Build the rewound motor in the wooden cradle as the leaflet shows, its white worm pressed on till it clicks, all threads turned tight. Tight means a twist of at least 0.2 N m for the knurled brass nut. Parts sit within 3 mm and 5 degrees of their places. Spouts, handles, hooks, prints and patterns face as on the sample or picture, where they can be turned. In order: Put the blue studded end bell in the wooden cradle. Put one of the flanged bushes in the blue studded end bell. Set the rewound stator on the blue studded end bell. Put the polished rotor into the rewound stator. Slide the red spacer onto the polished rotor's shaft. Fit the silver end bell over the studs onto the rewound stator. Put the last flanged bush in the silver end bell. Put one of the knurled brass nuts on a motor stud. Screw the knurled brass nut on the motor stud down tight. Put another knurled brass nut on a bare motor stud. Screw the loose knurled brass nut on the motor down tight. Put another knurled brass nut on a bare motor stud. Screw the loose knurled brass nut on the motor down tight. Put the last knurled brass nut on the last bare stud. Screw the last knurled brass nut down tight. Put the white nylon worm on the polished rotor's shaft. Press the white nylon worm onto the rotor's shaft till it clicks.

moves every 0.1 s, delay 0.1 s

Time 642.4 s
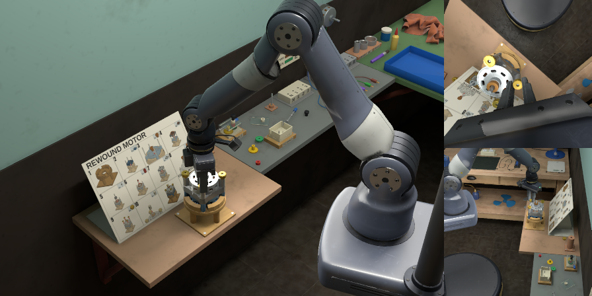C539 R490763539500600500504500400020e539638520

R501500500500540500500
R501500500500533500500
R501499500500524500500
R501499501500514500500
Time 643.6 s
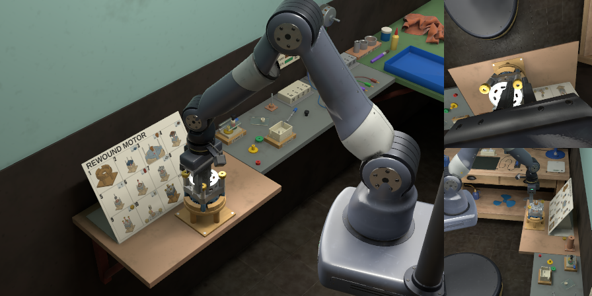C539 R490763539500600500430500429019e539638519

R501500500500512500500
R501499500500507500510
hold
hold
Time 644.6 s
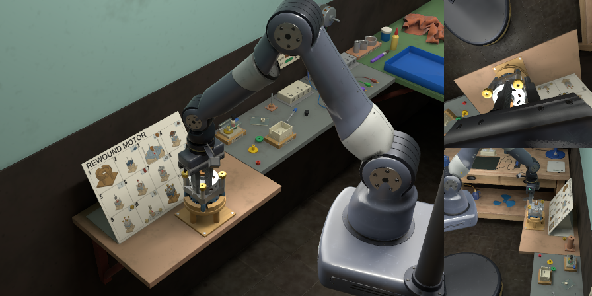C539 R491763539501600500434501425029e539638519

R501499500500459500500
R500499500500459500500
R500499500500458500500
R501500500500459500500
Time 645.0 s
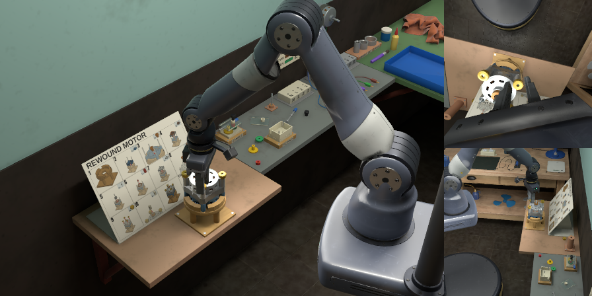C539 R490763539500600500491500400029e539638520

R501498500500462500500
R501492500500476500500
R501482501500491501500
R501468501499496502500
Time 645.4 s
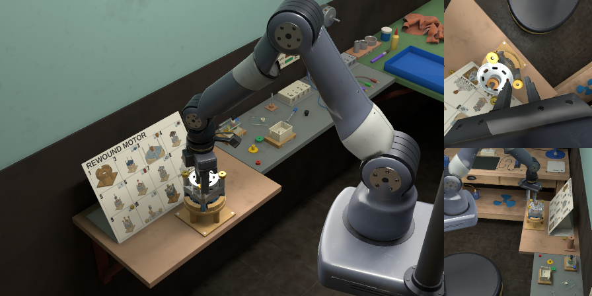C539 R490762539501600500534499406029e540638519

R501458503498494502500
R501456510497491503500
R502462518496490505503
R505482528495489505500
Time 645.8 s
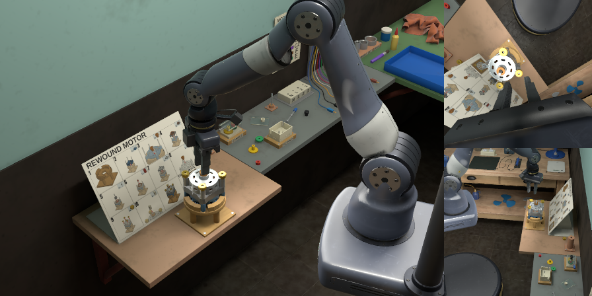C539 R490744542496600496545498411031e552629518

R506505535496488505500
R506523538497490504500
R506532537497492503500
R506536537498493503500
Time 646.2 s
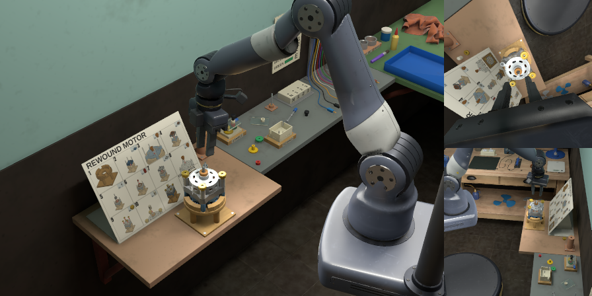C539 R493748557491599488559496419032e549635530

R506536535498493503500
R507537535498493503500
R507537535498493504500
R506536536498493504500
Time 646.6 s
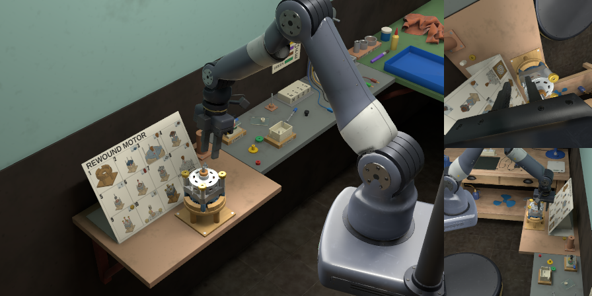C539 R495764573488598483568496426032e545647545

R504535536498493503500
R502534537498493503500
R498531537498492504500
R490522536498493503500
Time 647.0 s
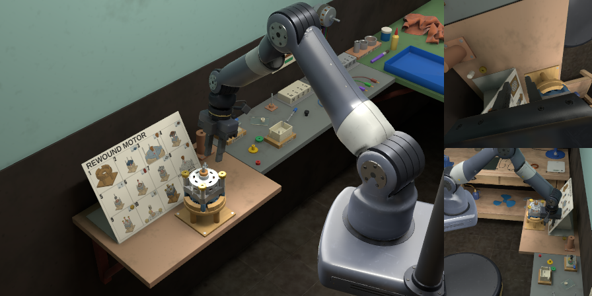C539 R496780589485596477576496435032e542664559

R481514533498493503500
R471509524499493503500
R467508516499494503500
R474511507499496503500
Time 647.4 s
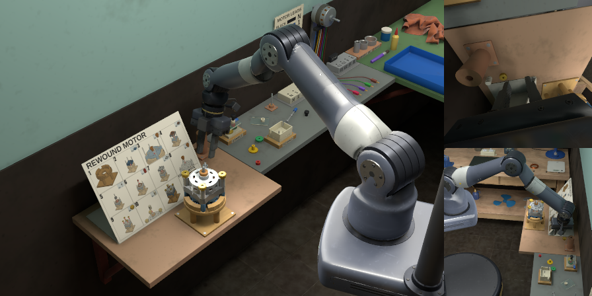C539 R486786602484595472583498444032e537682566

R486514501499497502500
R495509499
R499503500500499501500
hold
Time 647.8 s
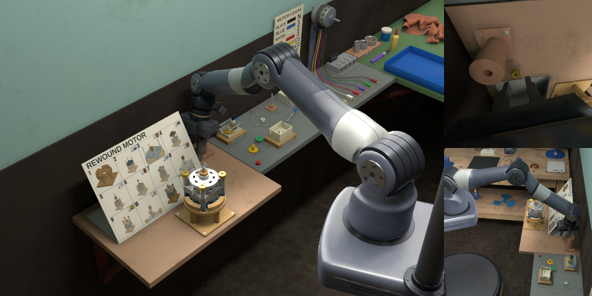C539 R480791603483594470585499447032e536689567

hold
hold
R500503499
R500508499
R500511499
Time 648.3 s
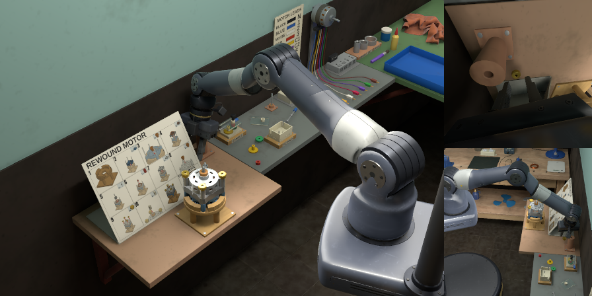C539 R480793603482594470585499447032e535690567

R500511500
R501509499
R501507499
hold
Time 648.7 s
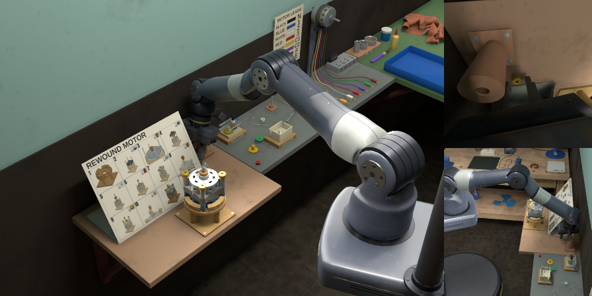C539 R480797603482594470585499447032e535694567

hold
R501499500500500500480
hold
hold
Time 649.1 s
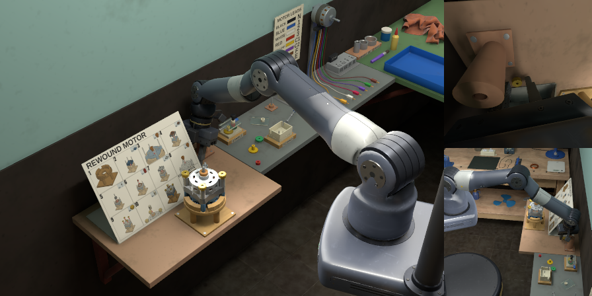C539 R480798603482594470585499447026e535694567

hold
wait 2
R500499499500500500493
hold
hold
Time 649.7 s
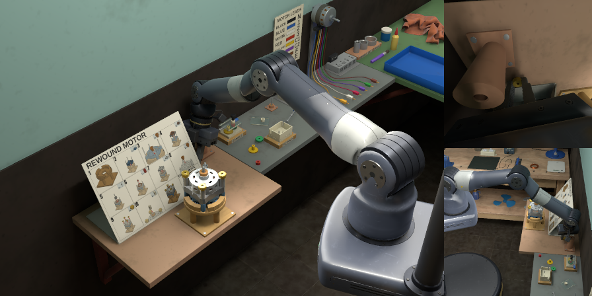C539 R480798603483594470585499447018e535694567

hold
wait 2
R501493500
R502485500500501500500
R508479500500503500500
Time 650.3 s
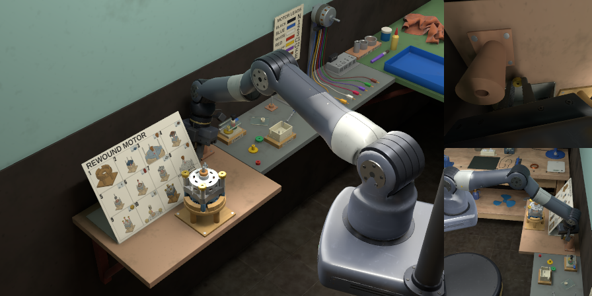C539 R480795603482594470585499447018e535692567

R517479498500505500500
R527484490500507500500
R532490480500508500500
R527486471500508500500
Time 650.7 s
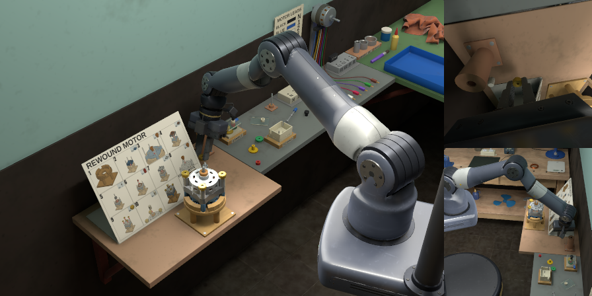C539 R489789600480594472580499440018e539681566

R518478466500509500500
R508469465500509500500
R502462466499509500500
R497459468499509500500
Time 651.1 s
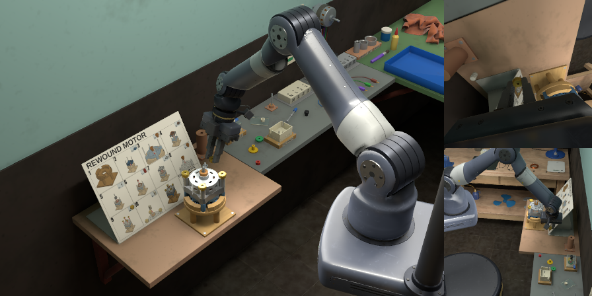C539 R495776584475594476569500428018e545656556

R495458469499509500500
R494457468499509500500
R493461468499510500500
R494473471500510500500
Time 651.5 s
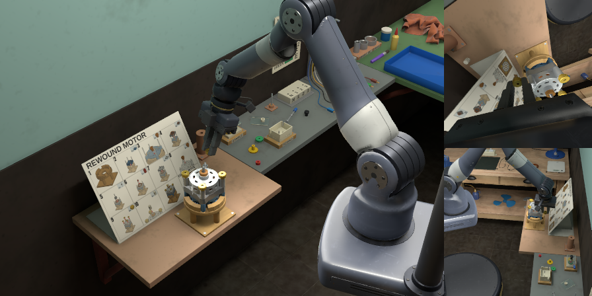C539 R493758570472594479558499419018e550641541

R495485475500510500500
R497500484499509500500
R498511493499506500500
R499511498500503500500
